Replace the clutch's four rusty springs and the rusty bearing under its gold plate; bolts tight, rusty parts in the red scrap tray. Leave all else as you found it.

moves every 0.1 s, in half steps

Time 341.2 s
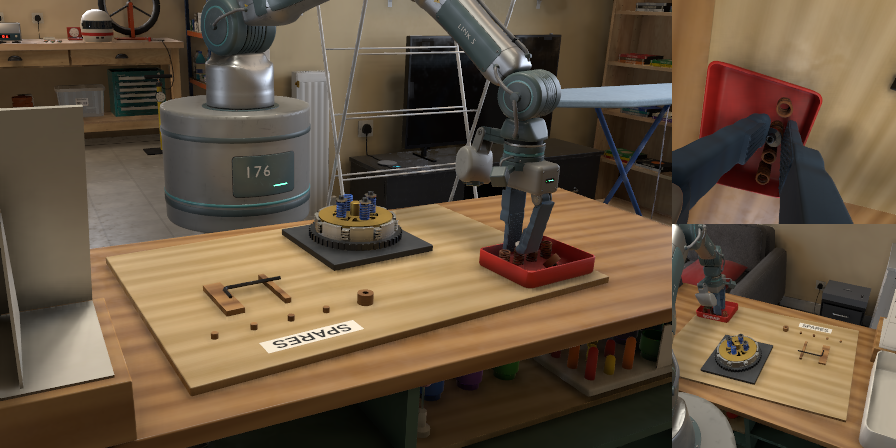C518 R573596507500600500451500587018e516477561

hold
R496502502500498500509
hold
hold
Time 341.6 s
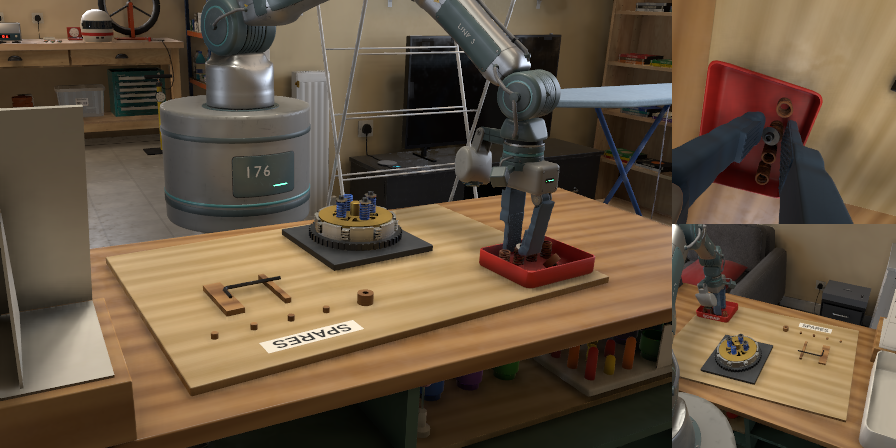C518 R573596507500600500450500587027e516477561

R497498501
R497492501
R496484502
R496480502
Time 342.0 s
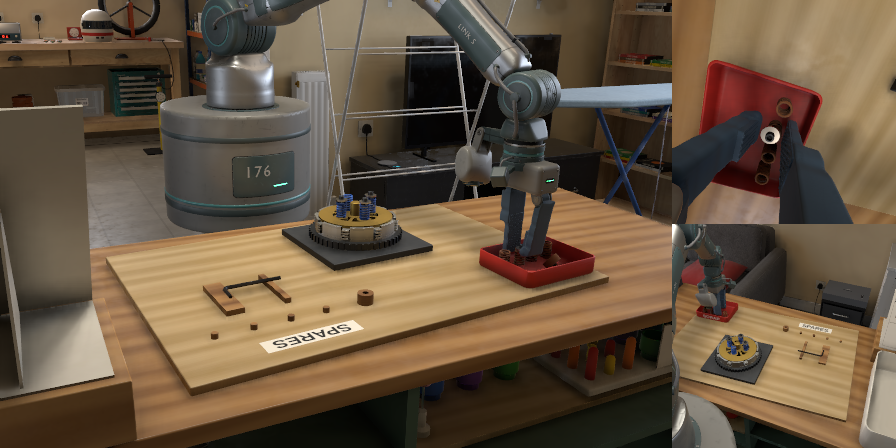C518 R573595507500600500450500587027e516476562

R496480502
R496486502
hold
hold
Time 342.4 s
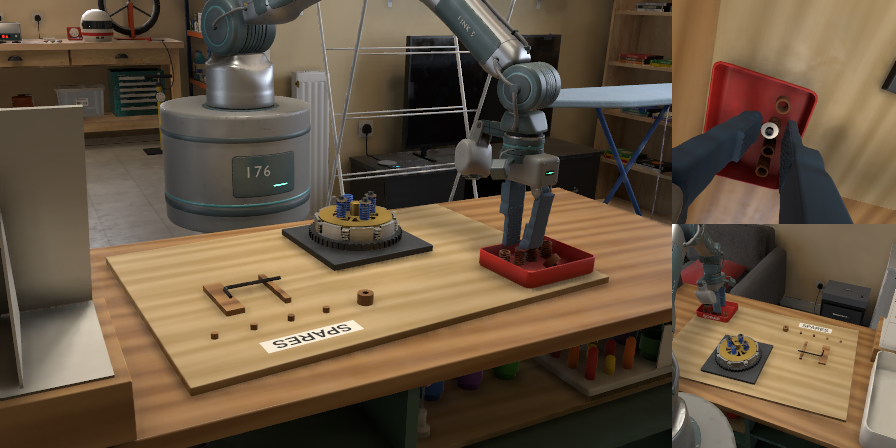C518 R573593507500600500450500587027e515474562

hold
R498504499
R500512496
R500514496
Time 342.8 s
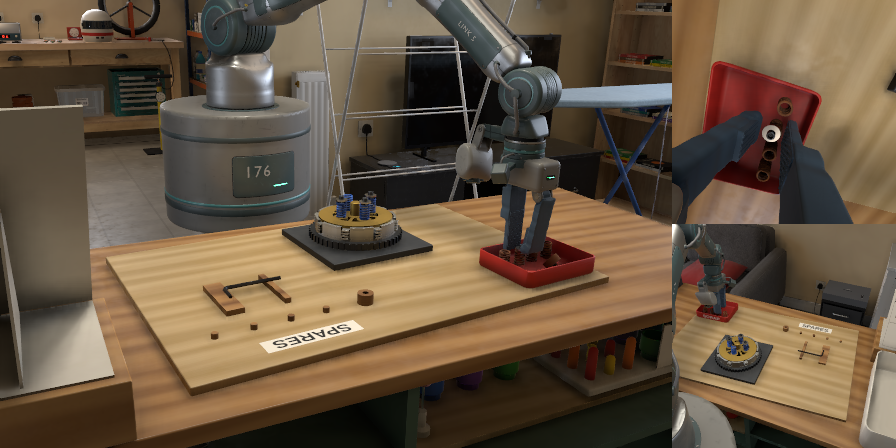C518 R573595506500600500450500587027e516476562

R500510496
R499504497
R497500501
hold
R497496501500502500491
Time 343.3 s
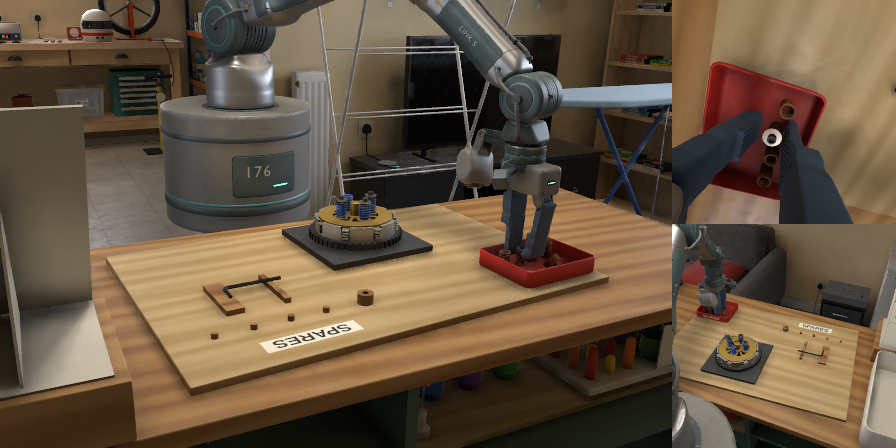C518 R574596506500600500450500587027e516478561

hold
R497498501500500500500
hold
hold
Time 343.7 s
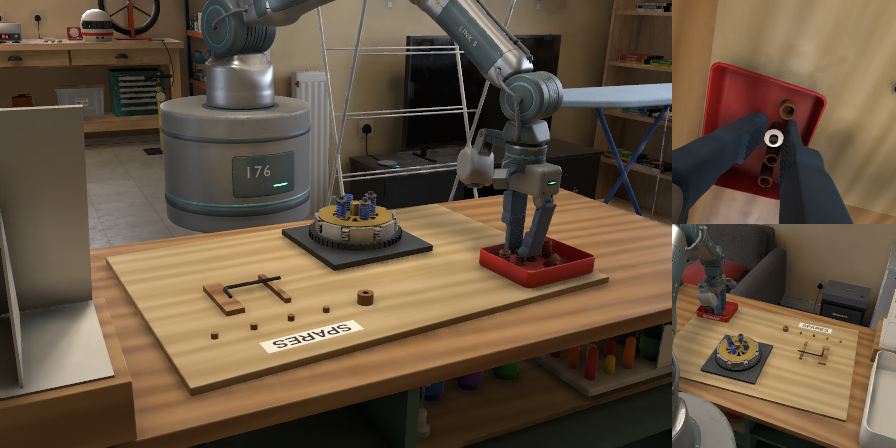C518 R574596506500600500451500587020e516478561

hold
R496476502500500500497
R493454505500504500500
R468446516498520499500
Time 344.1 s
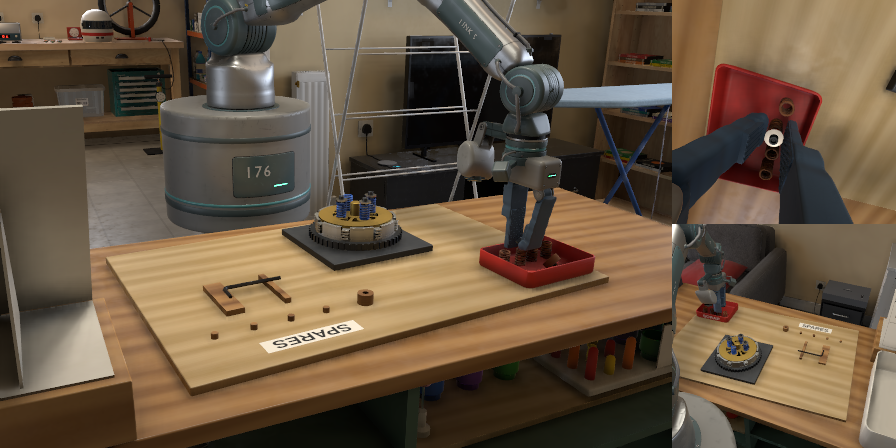C518 R573592506500600500452500588020e515475562

R439452528500538500500
R415458538501556498500
R401462545501566498500
R394462549502570500500
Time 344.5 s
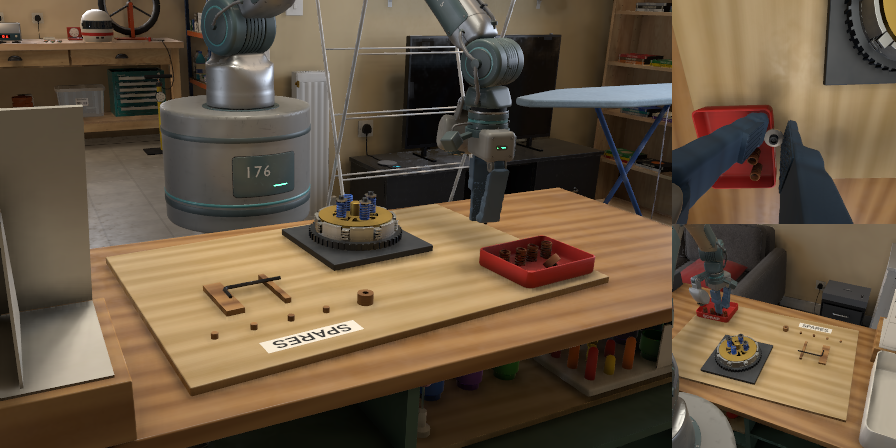C518 R557583514501600499488501599020e506455566

R395462552502570502500
R393464551502570502500
R392466550502572500500
R390474550500572500500
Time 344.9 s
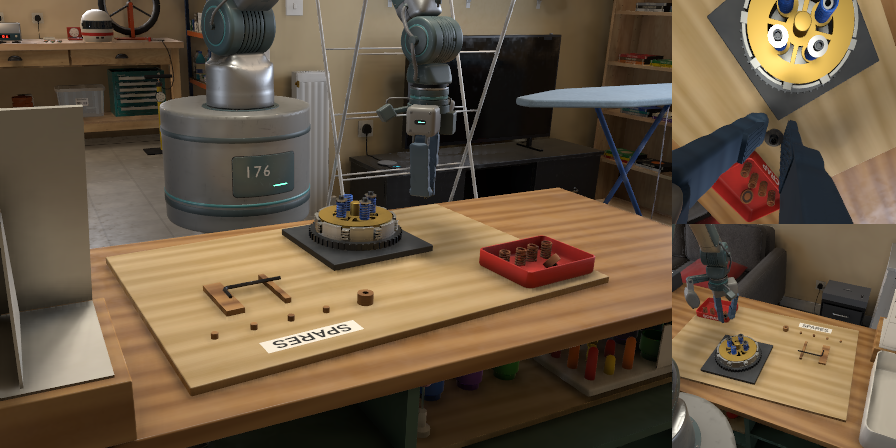C518 R534576525501600499541500591020e493438573

R390484553501572502500
R393494552503568501500
R403500546501562502500
R427500533501546501500
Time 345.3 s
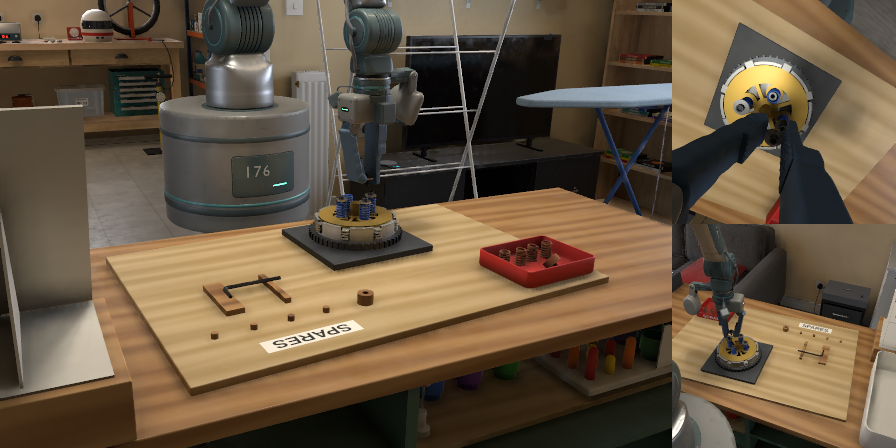C518 R512574536501600499580500559020e481429578

R457498521502528501500
R480498509
R494500503499502502500
hold
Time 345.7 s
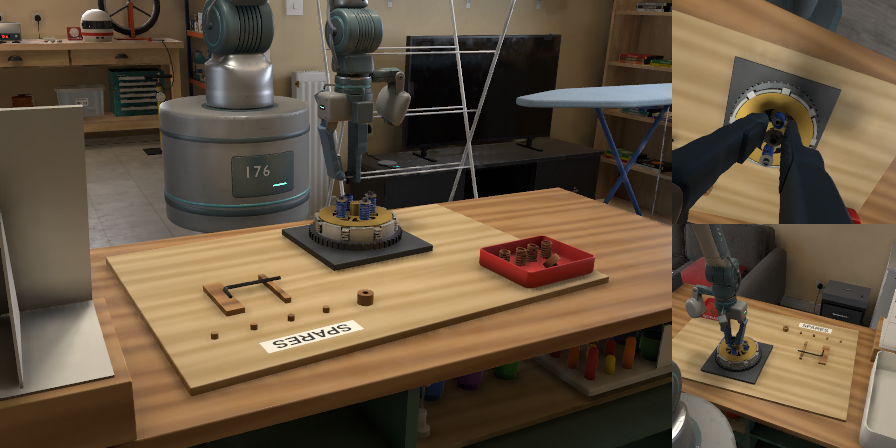C518 R506574538500600500587500549020e479427579

hold
hold
hold
R498516503
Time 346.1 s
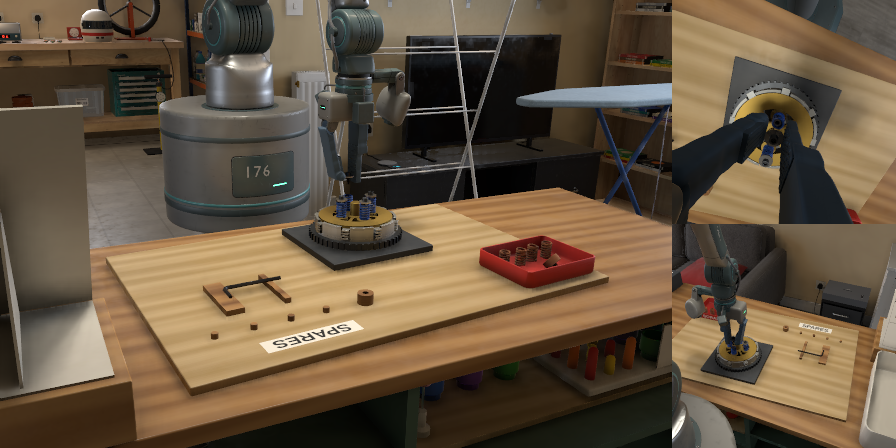C518 R506575538500600499587500549020e479427579

R498534503
R499534502
R499522502
R498508503
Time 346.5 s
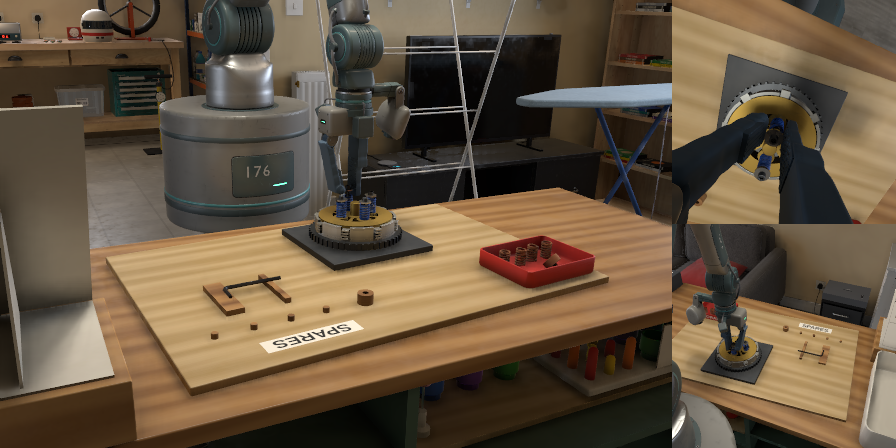C518 R506581539500600499587501549020e482431575

R498506503
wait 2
R498502503
R498500503
R497500505
hold
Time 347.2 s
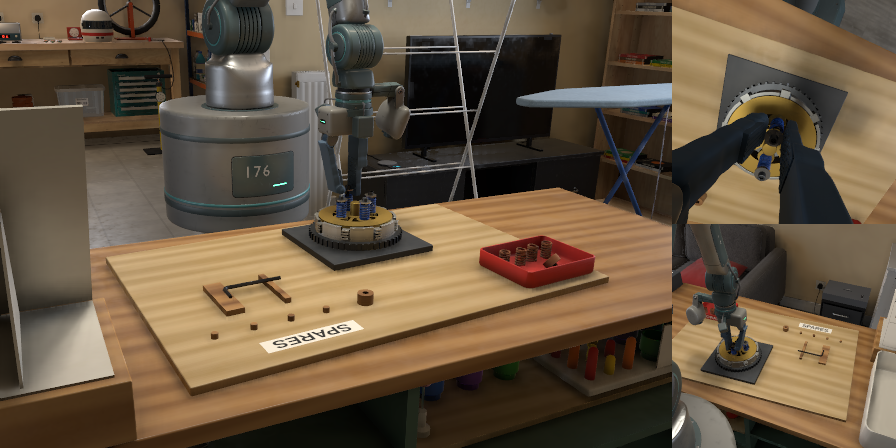C518 R506581539500600499587501549020e482431575

R496500503
hold
R497500501
R500500500
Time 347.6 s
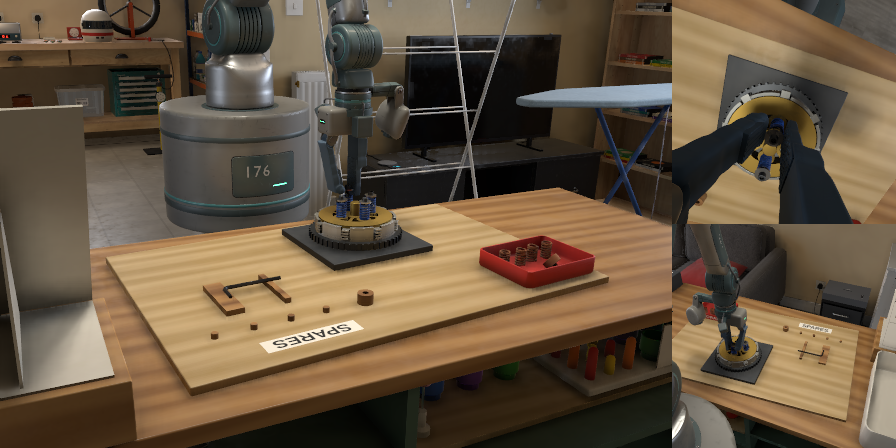C518 R506581539500600499587501549020e482431575

hold
hold
R501500503
hold
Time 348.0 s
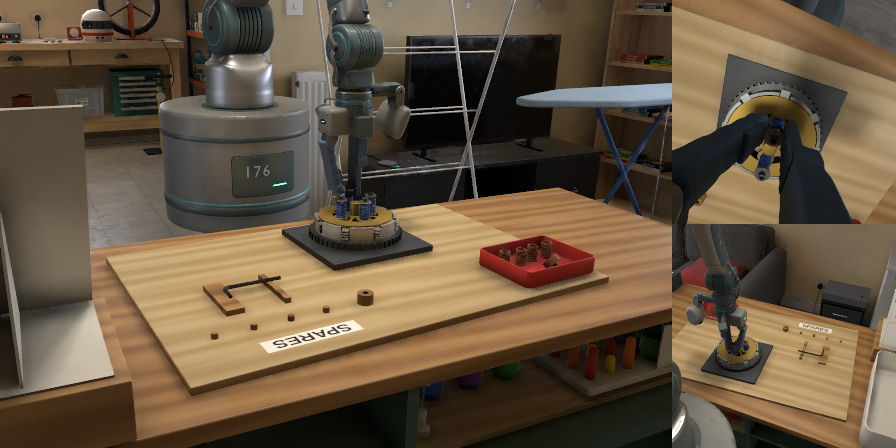C518 R506581539500600500587501549020e482431575

R499504502
R496506503
hold
hold
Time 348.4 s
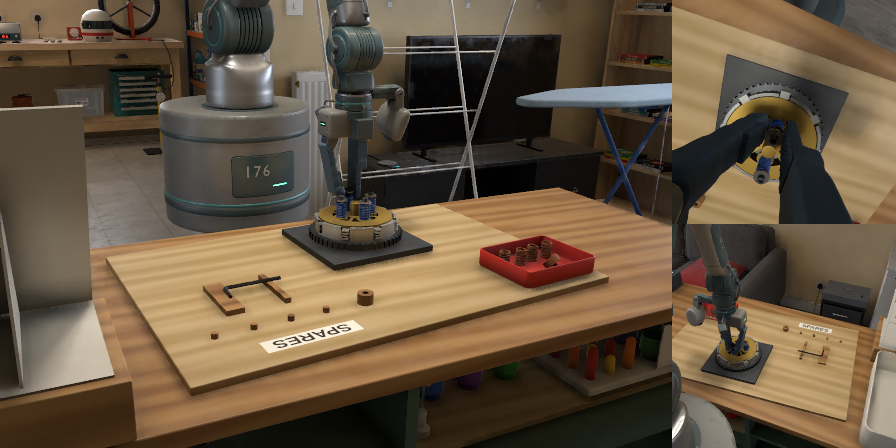C518 R506582539500600500587501549020e482431574

hold
hold
hold
hold
R502498501
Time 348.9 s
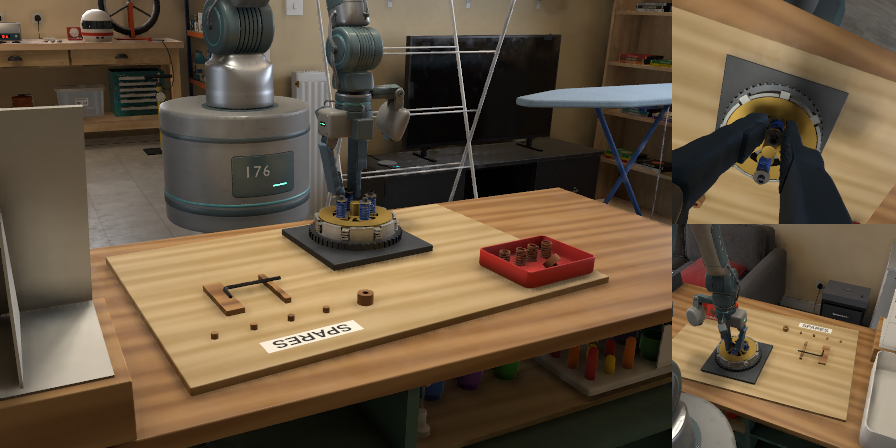C518 R506582539500600499587501549020e482431574

hold
R499498502
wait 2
R499502502
R499504502
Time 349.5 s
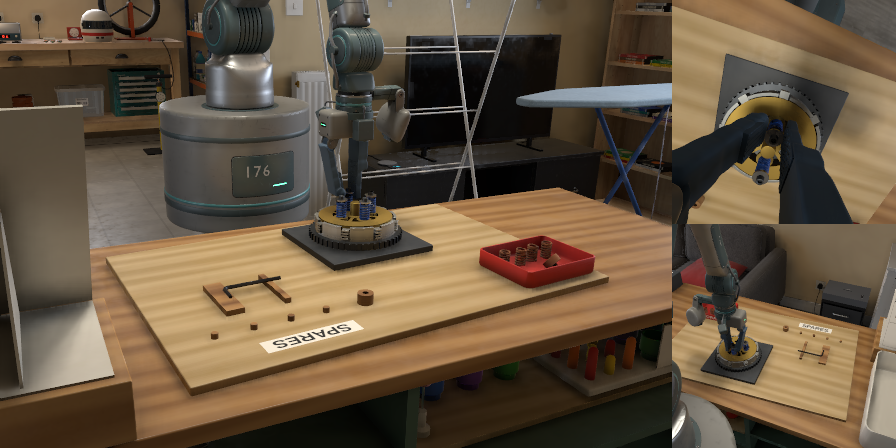C518 R506582539500600500587501549020e483432574

R500502500
hold
hold
R502498501500500500510
R502498501500500500507
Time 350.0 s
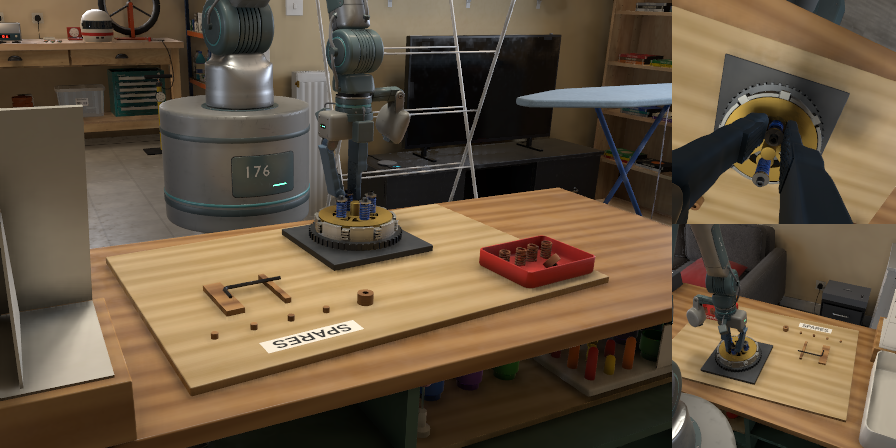C518 R506583539500600500587500549020e483432574

hold
R499498502
hold
R501496503
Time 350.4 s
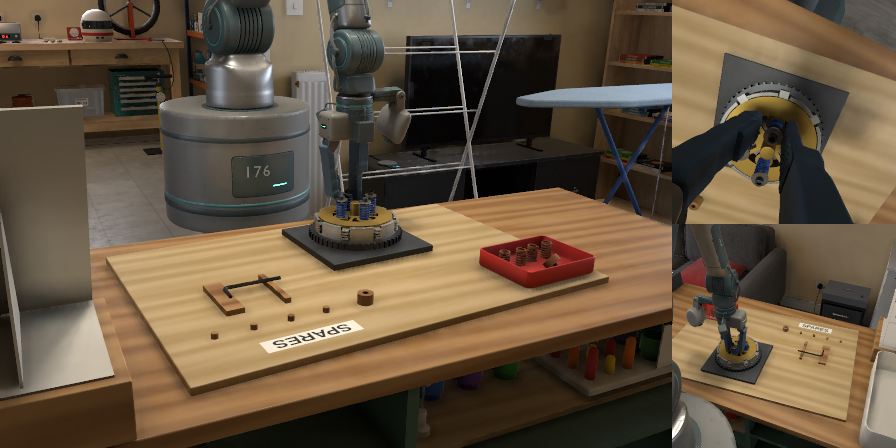C518 R506583539500600500587501549027e483432574

R503496504
hold
hold
hold
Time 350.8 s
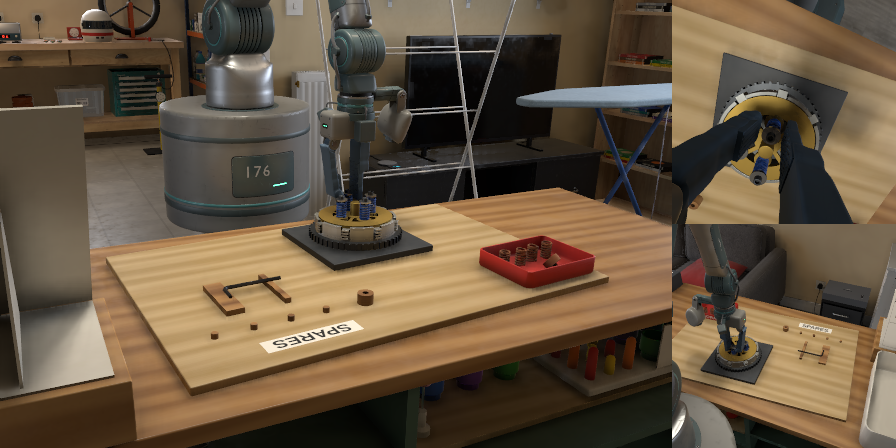C518 R507582539500600500587501549027e483432574

R499476502
R499454502500502500489
R496440500
R490440492503504499500
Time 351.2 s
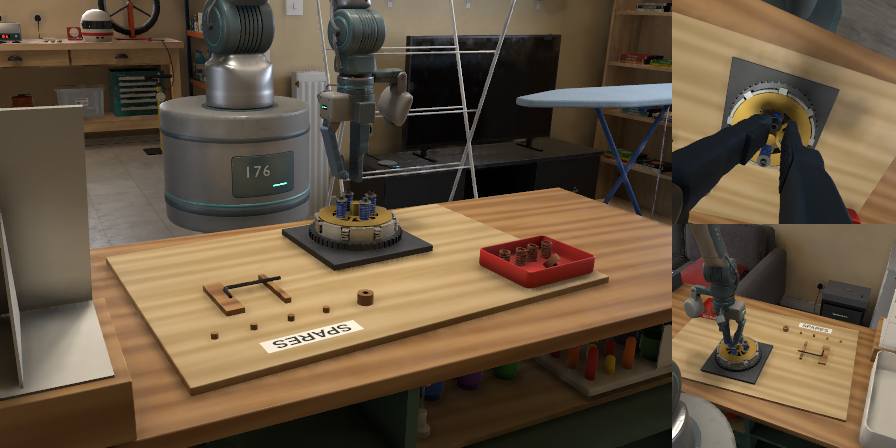C518 R507573539500600500588500548016e479427579

R474456465514524503500
R456478438528546506500
R444492417537558506500
R439498409539564503500
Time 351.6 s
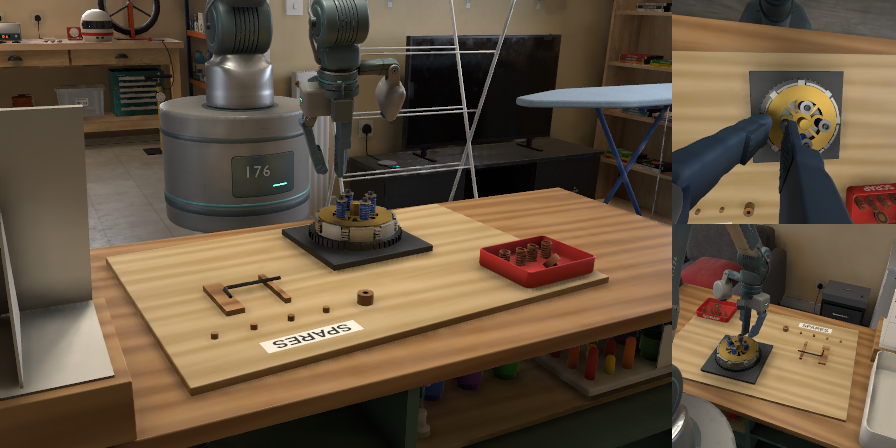C518 R497568524500598522599496514016e473431570

R438510410540566497500
R442524414537566492500
R449538417536564487500
R452546418534564483500
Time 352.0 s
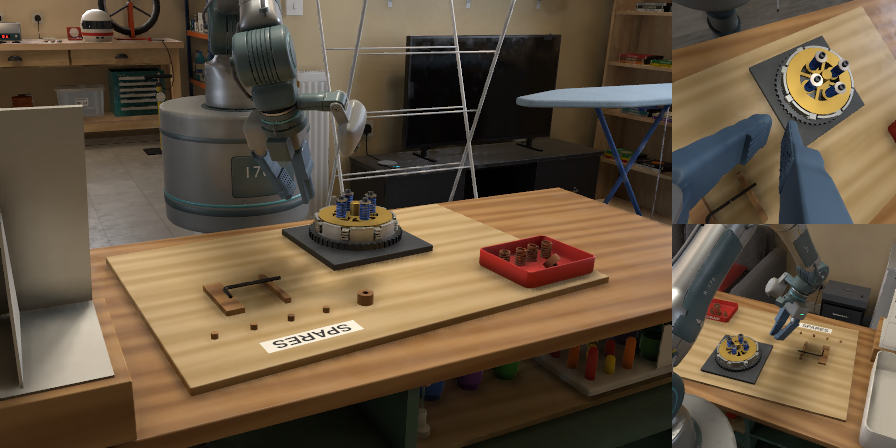C518 R485574505524587544593492464016e461449547

R454550417531564478500
R455550414526564473500
R456548417523562470500
R461544423518558472500
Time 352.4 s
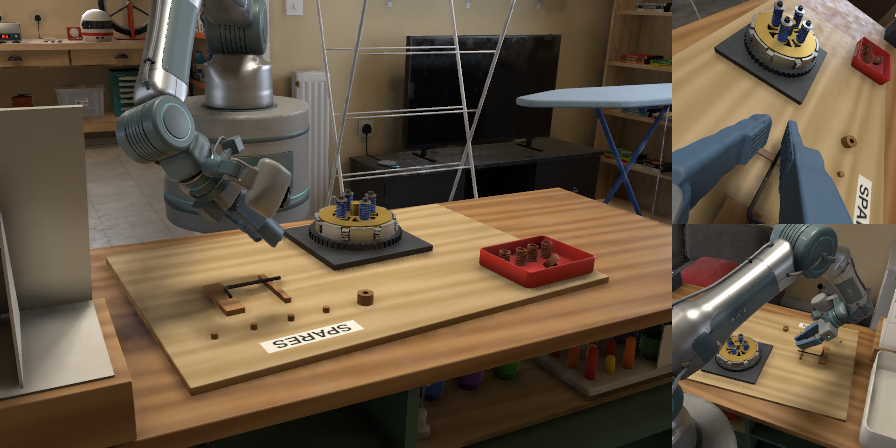C518 R475585486561569540564488424016e442473532

R471532442511544479500
R485518465505528485500
R497506486501514493500
R500502497
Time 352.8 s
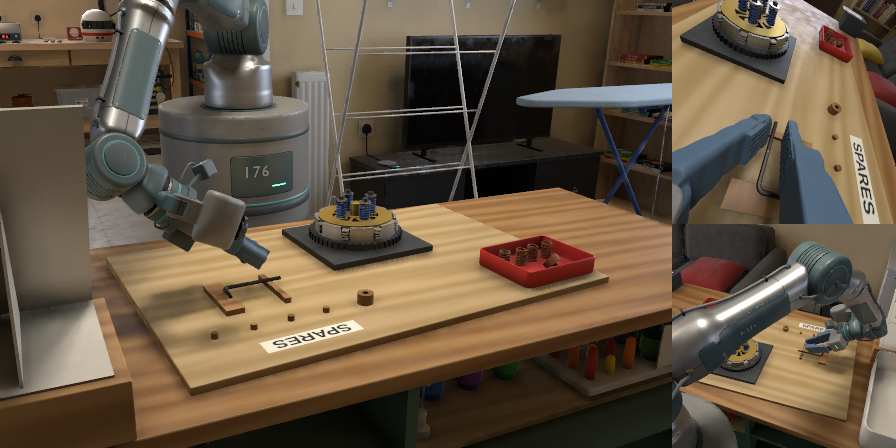C518 R471589479573560531548487413016e433485529

R501498501
hold
hold
hold
R503496503
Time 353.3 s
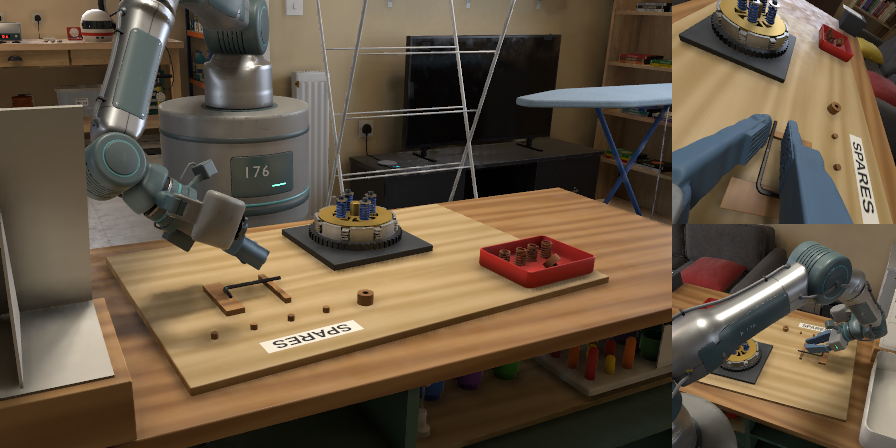C518 R471589479573561531548487413016e433485529

R504496504
hold
R502498504
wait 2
R502516504
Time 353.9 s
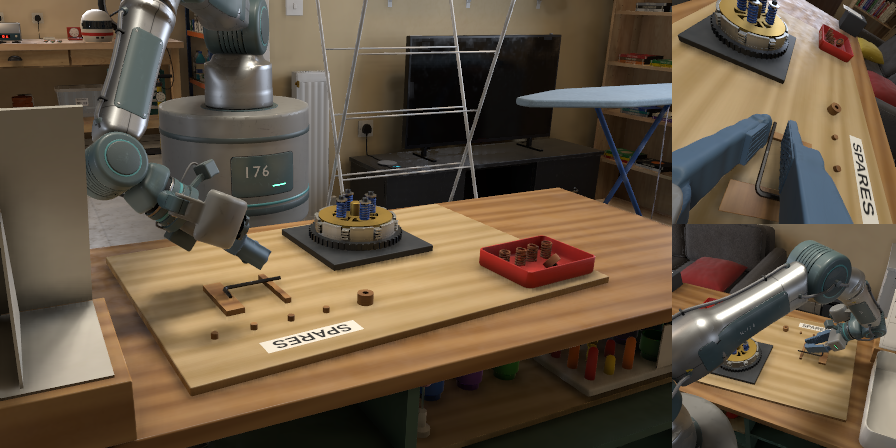C518 R472589479573561531548487413016e434485529

R502534504499502501500
R502538504
R500532503499502499500
R499522504
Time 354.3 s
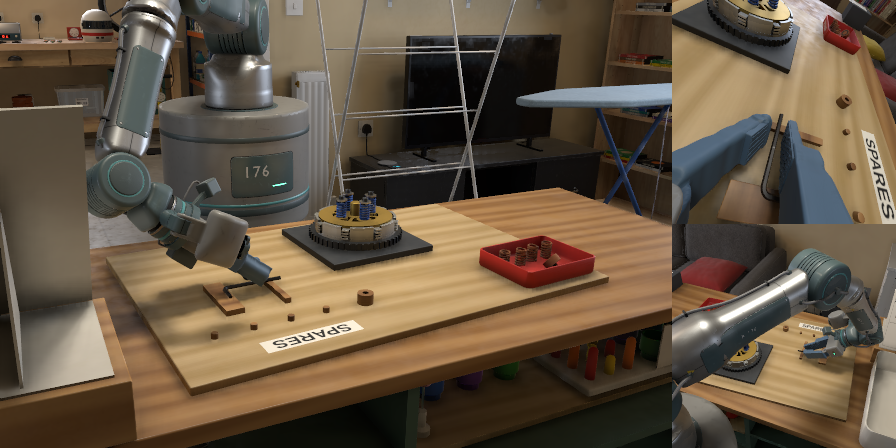C518 R472597479573561530547486413016e433490528

R499514507500502500500
R500504506
hold
R500504506501500501484
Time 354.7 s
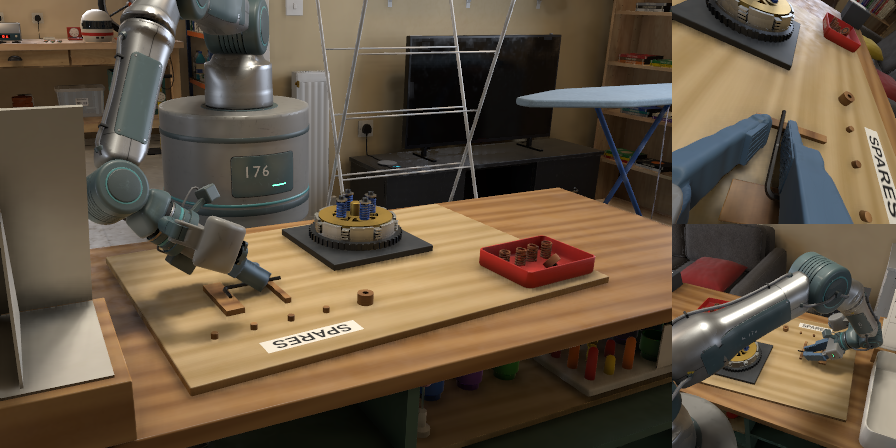C518 R472598479574561529546486412016e433491527

hold
hold
hold
hold
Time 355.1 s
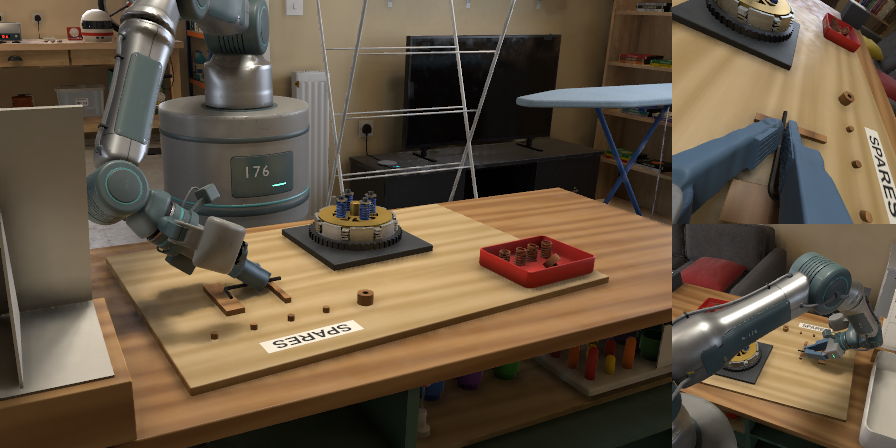C518 R472598479574561529546486412004e433491527

hold
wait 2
R500492506499500504500
R500474506497502509500
R499444501491512519500
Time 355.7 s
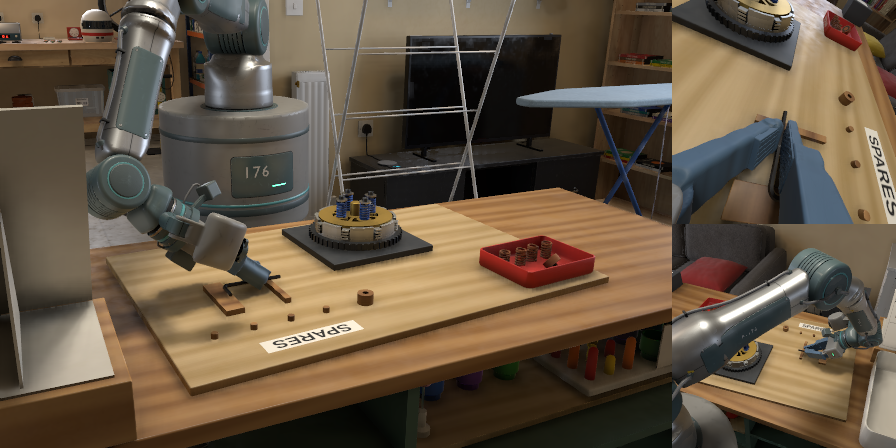C518 R472597480573563528546487412004e433488528

R500422503487520533500
R514418524483526548500
R528426548484530557500
R541442571486532558500
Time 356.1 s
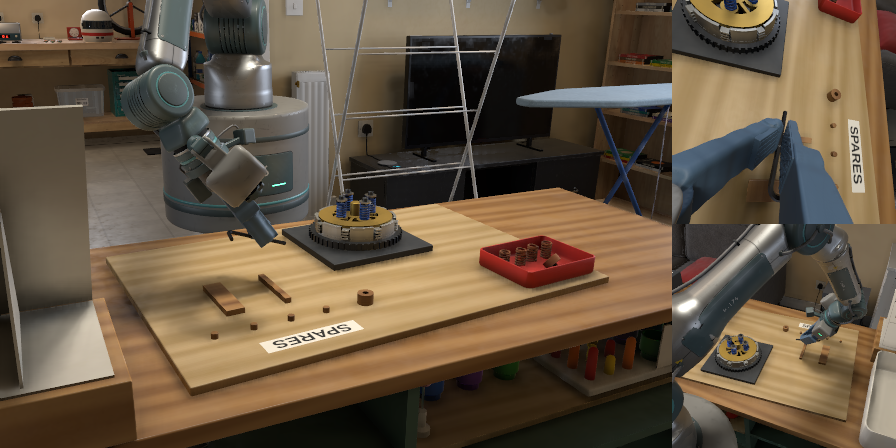C518 R475581484552585508532489406004e443454542

R550458584490530557500
R551470582494526551500
R545474574498524543500
R540476567499522539500
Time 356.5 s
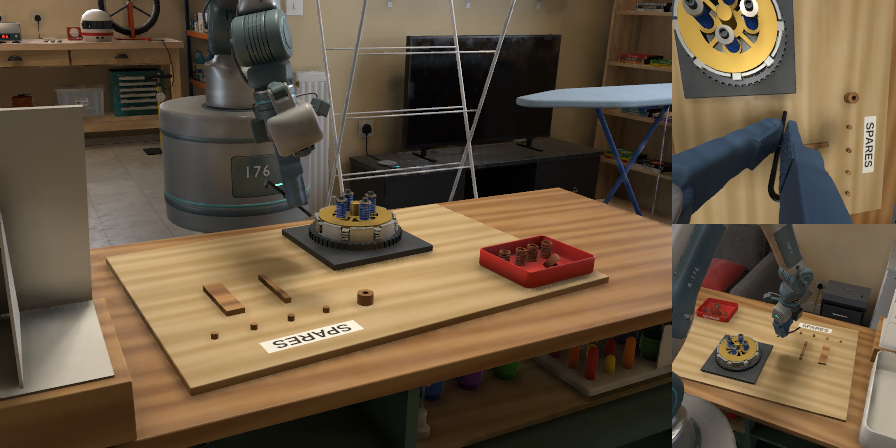C518 R485574501517598495515493401004e461434561

R540476568501522539500
R541476570502524541500
R541474574502526544500
R546468586506528550500
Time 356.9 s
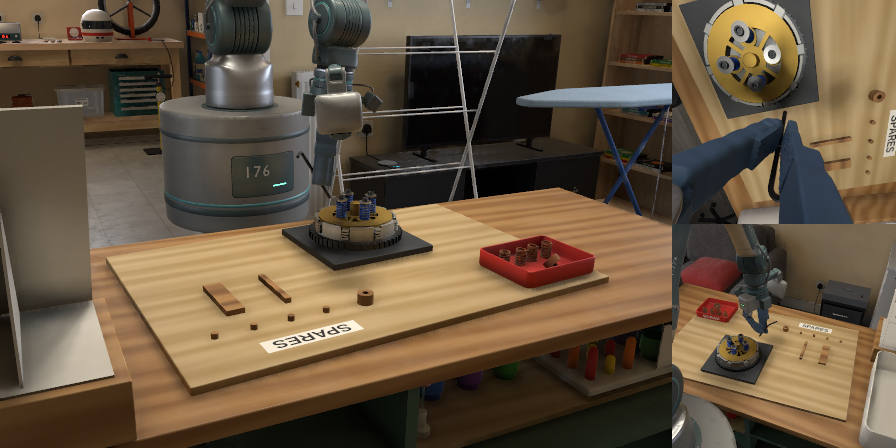C518 R494569516485599496499496400004e475430572

R550468592508532554500
R549480590513534557500
R539498576514532553500
R518518544513524538500
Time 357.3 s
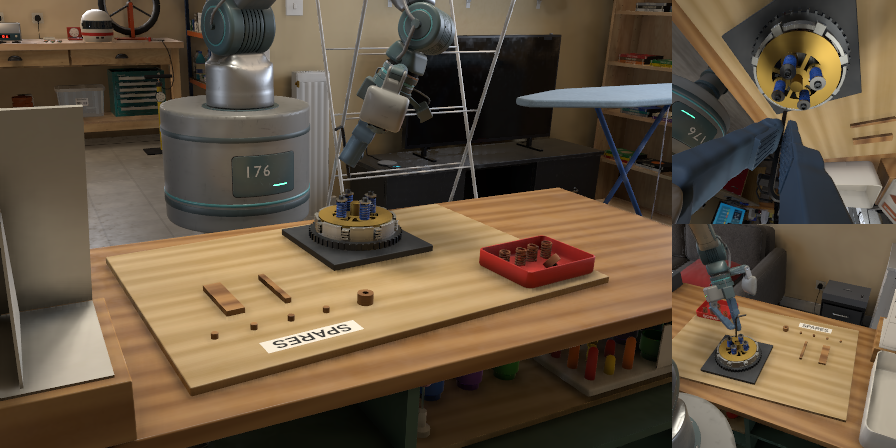C518 R505565534448585510478498403004e495438575

R500526516509514522500
R493516504
hold
hold
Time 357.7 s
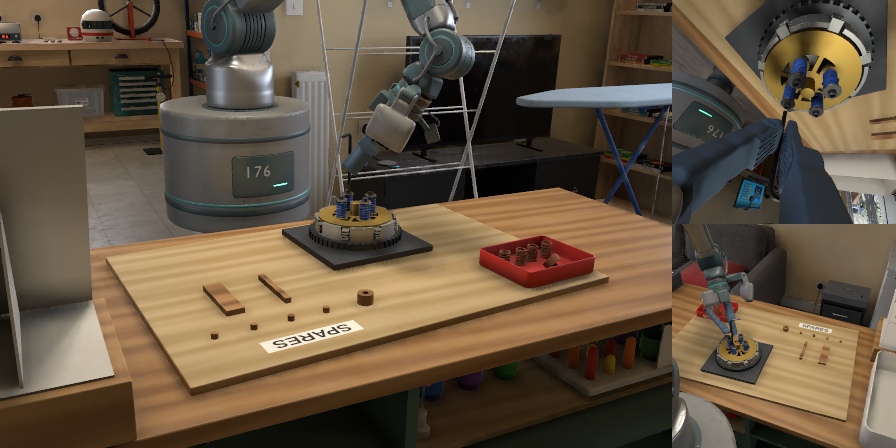C518 R505568536441579517472500404004e500445571

hold
hold
hold
R496500499
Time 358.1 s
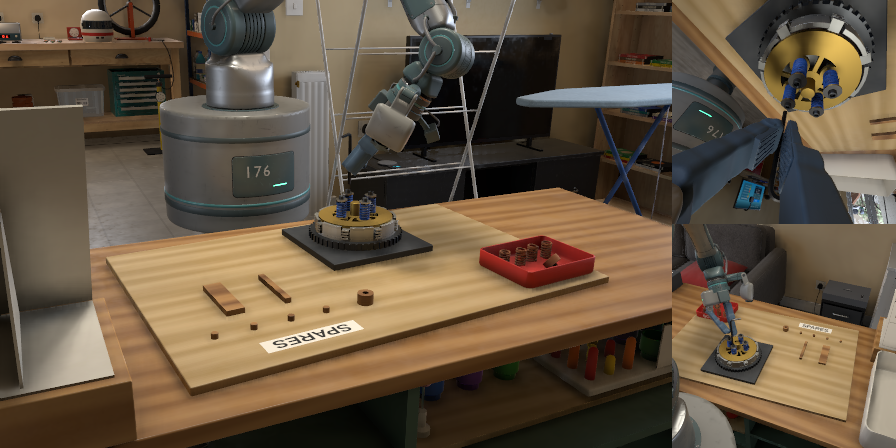C518 R505568536441579517472500404004e500445571

R495500497
hold
hold
hold
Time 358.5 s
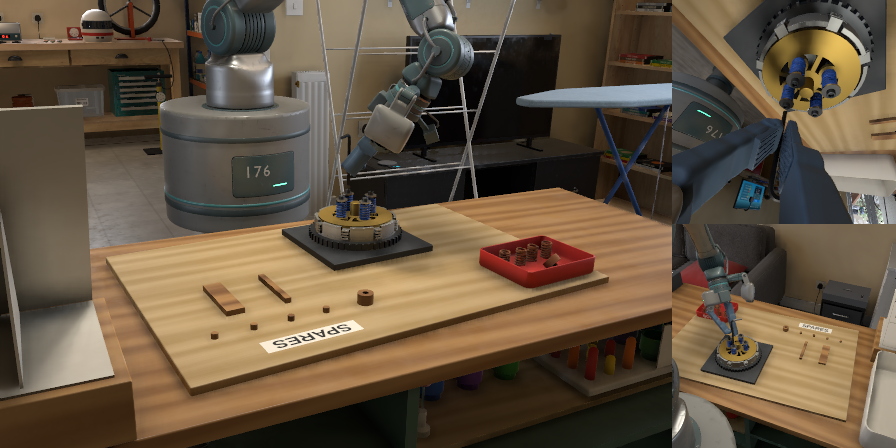C518 R505569536441579517472500404004e500445570

R496500501500512500500
R494504502500522500500
R494504500500524500500
R496504501500520500500
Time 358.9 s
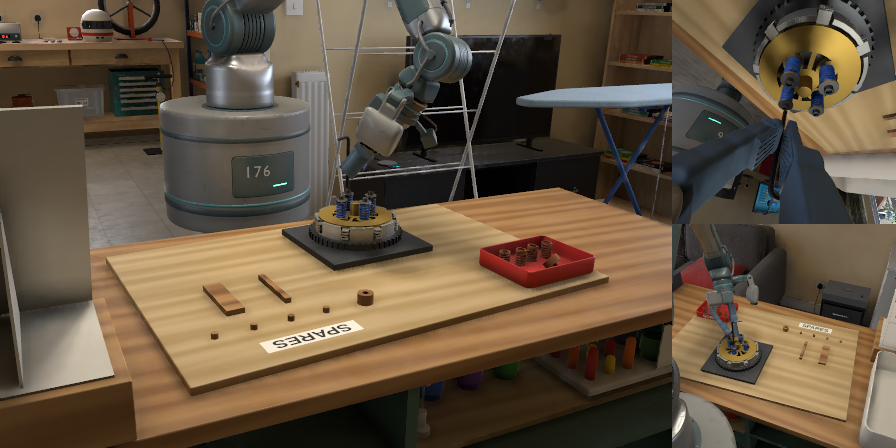C518 R504570536444579526458500409004e499447568

R497502503500512500500
hold
hold
hold
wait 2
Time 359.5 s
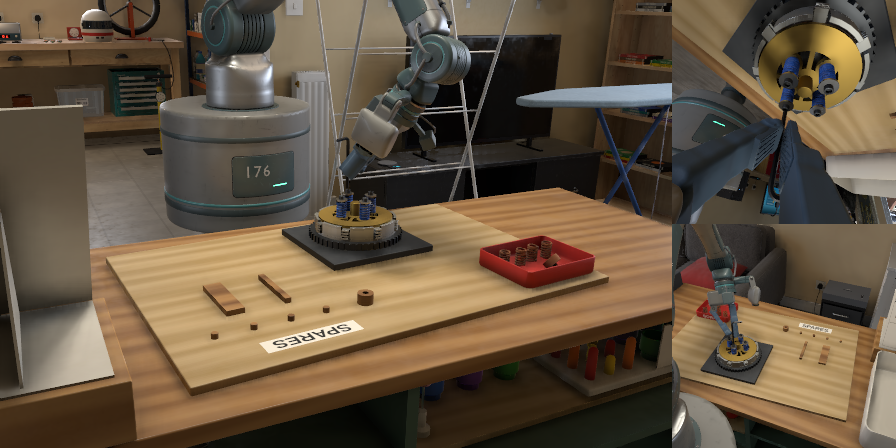C518 R504570536445579528455500411004e498448567

hold
R499496503
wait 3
R496500502
R498504501
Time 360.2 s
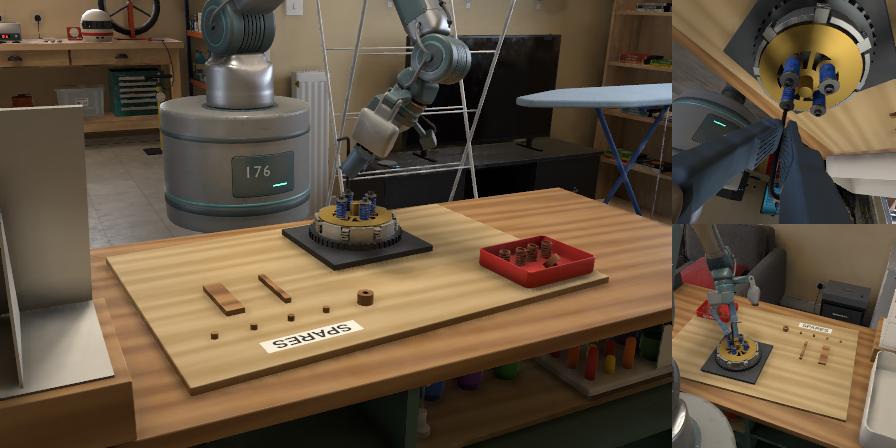C518 R504570536445579528455500411004e498448567

R498506501
R498508501
hold
hold
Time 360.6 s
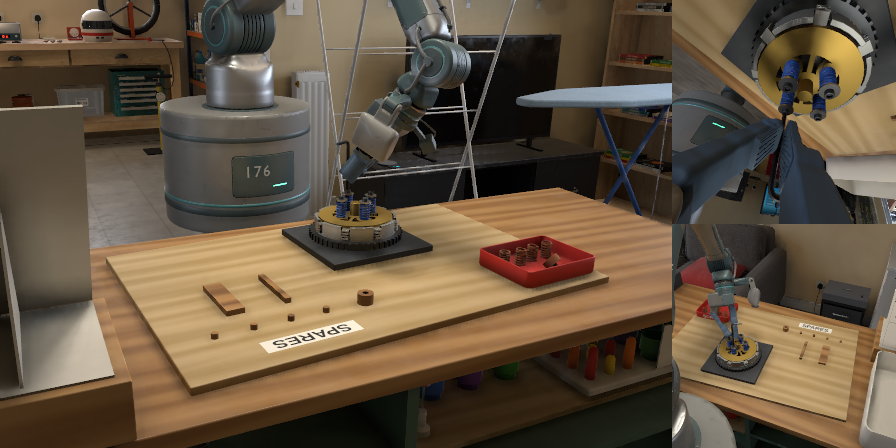C518 R504572536444578528455500411004e499449566

hold
R497498499508502494500
R495498498513502491522
R495498498510500493500
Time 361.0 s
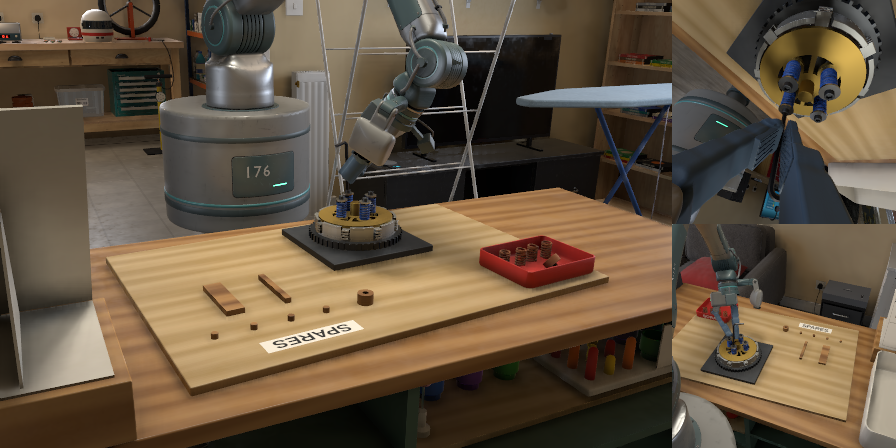C518 R504572536448579533455507411004e498449565

hold
hold
hold
hold
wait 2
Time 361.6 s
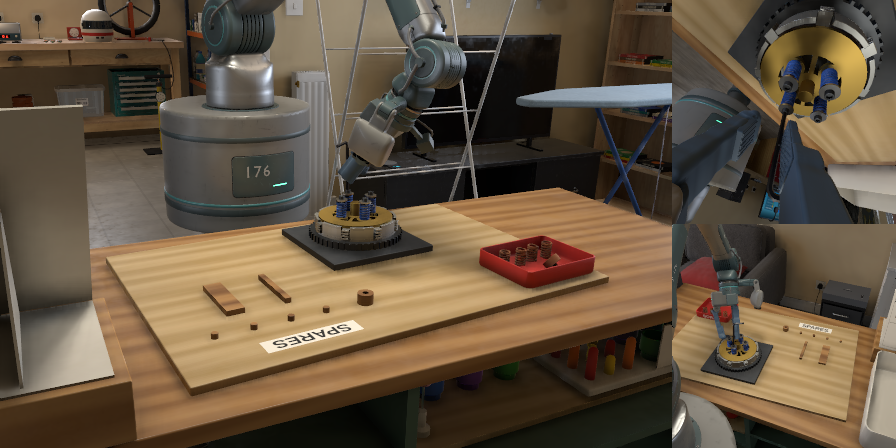C518 R504572536448579533455508411028e497449564

R500496496500484491532
R501494493501466482500
R505490496500448474500
R508488500501434468500
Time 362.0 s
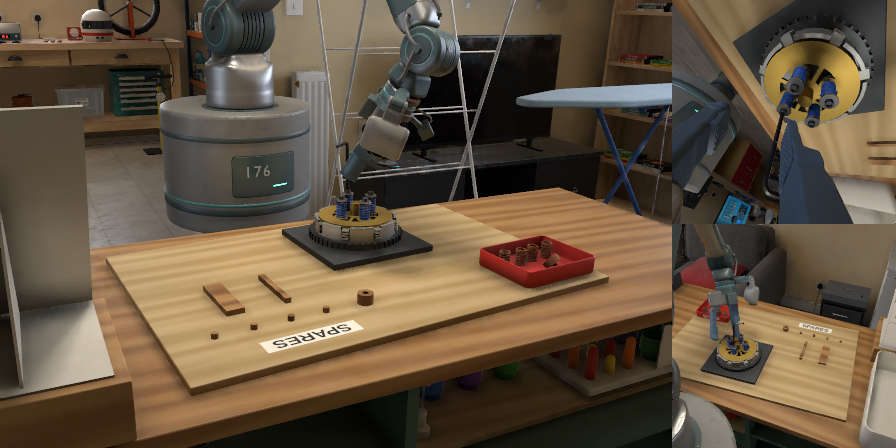C518 R505571535453586519485513402060e495444569

R511486502500428464500
R512484506501428462500
R509484507500428462500
R506484508501426463512
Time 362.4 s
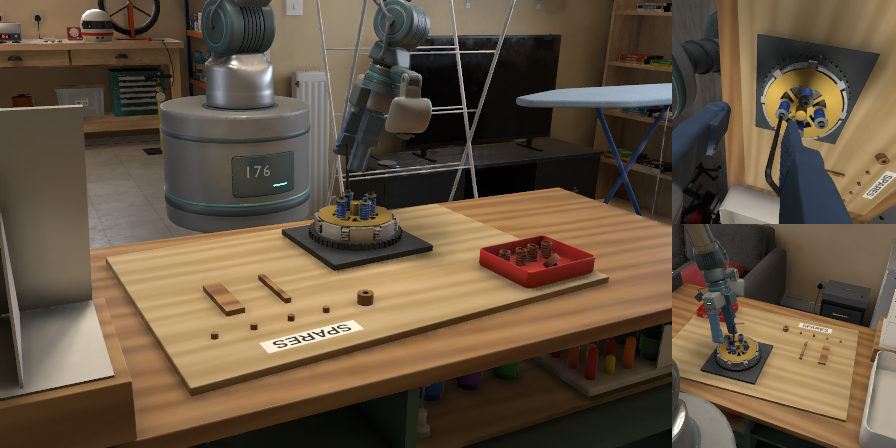C518 R507568536475597498542509410060e487431580

R503486508506420468500
R501490507509414475500
R499496504512410482500
R498498507514408485500
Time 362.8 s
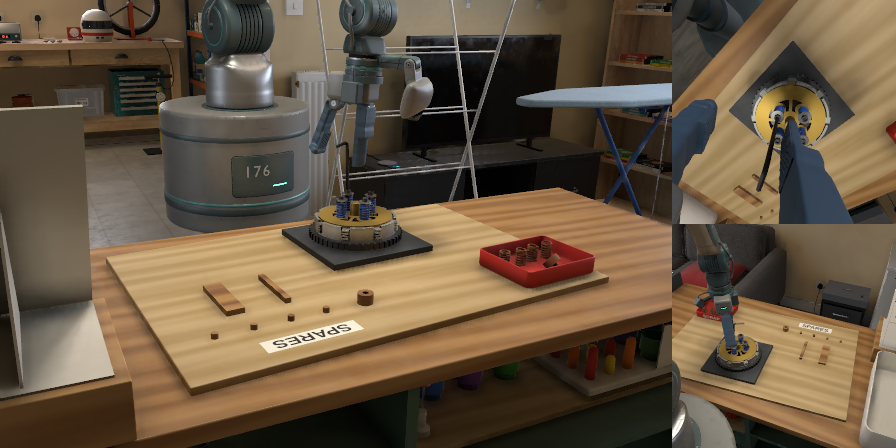C518 R508567537495600496589502455072e479424584

R497496507514406489500
R492496507513404490500
R491496508510402490500
R490498510508396492500
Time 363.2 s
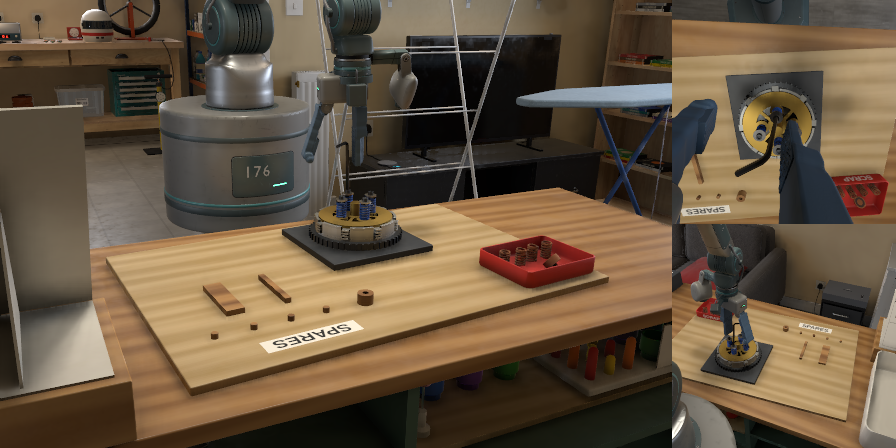C518 R507566538504600504596495526072e475424582

R490498510503392492500
R488498508499392493500
R487498508496392495500
R487498504494392494500
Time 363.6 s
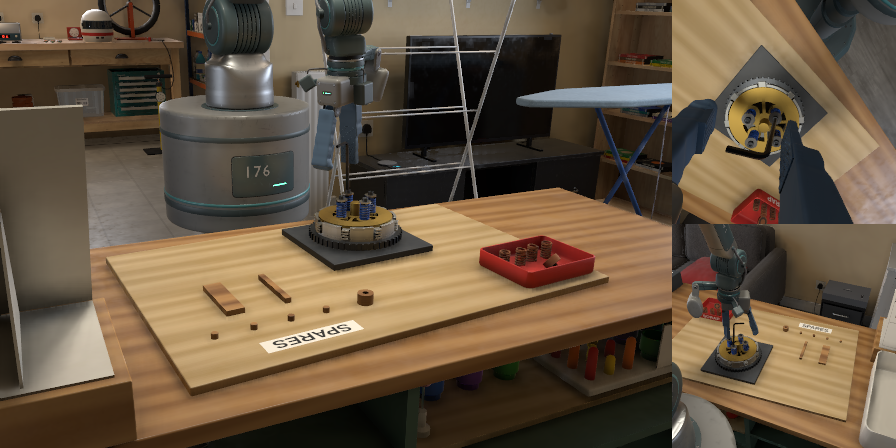C518 R504566539504600506547493588072e473423582

R487498501496394493476
R487498499496398495500
R487498496495402495500
R488498492496410494500
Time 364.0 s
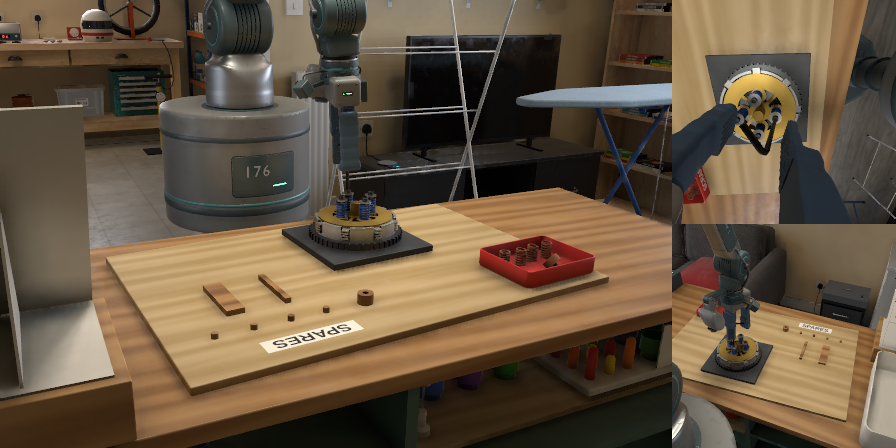C518 R502566539505600506473495596048e472423582

R487500491497422495500
R490500492497436497500
R494498494496456498500
R497498498498480499500
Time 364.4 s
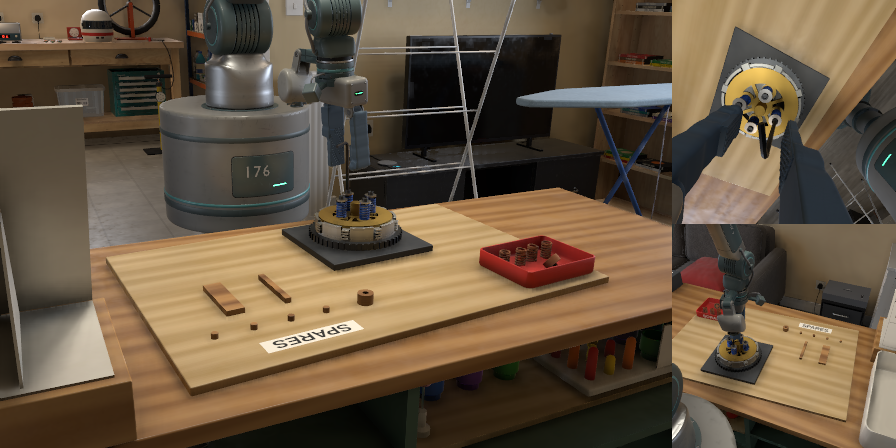C518 R500567537505600507436498577048e471424580

hold
hold
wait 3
R500498503
hold
